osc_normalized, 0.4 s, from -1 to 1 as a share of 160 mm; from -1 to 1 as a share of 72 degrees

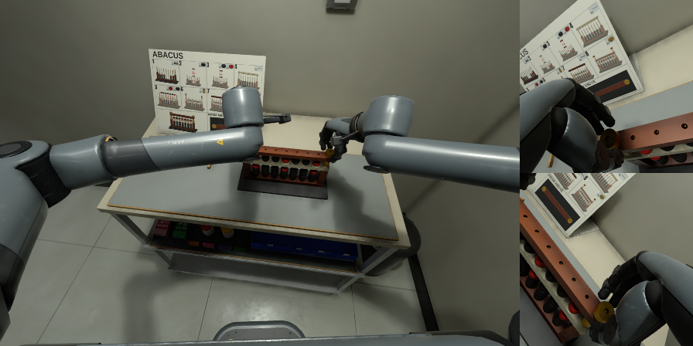R 552 -207 176, 1 0 -100, 98 19 1, 30, tips 17 23 123, 26 70 124, 6 70 124, -13 40 66. L 591 26 177, 1 0 -100, -98 -21 -1, 29, tips 17 -24 124, 26 -70 125, 6 -69 124, -13 -40 66. Camera 125 -2 634, 62 -2 -79, -3 -100 0

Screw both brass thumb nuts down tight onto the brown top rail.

[0.001, 0.006, -0.001, 0.000, 0.000, 0.000, 0.42, -0.001, 0.019, 0.000, 0.001, -0.008, 0.000, 0.000, -0.018, -0.001, 0.000, 0.000, 0.000, 0.000, 0.001, 0.000, 0.000, 0.000, -0.003, 0.43, -0.002, -0.018, 0.000, -0.002, 0.019, 0.000, 0.000, 0.010, 0.003, 0.000, 0.000, 0.000]
